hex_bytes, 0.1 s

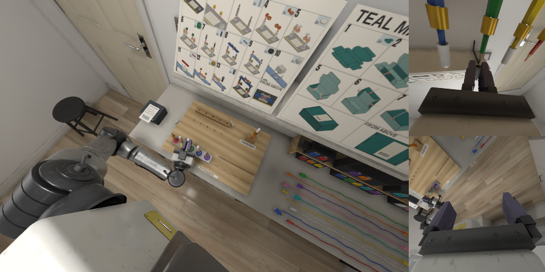R 348 218 -143, 0 100 0, 50 0 -87, 94. L -77 623 209, 24 -1 97, -97 0 24, 11. Base. Head 37 69. Camera 813, 0 93 36, 100 0 0

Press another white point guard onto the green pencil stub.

8008008008008008000008057FF7FC800800800FFF800800800800800
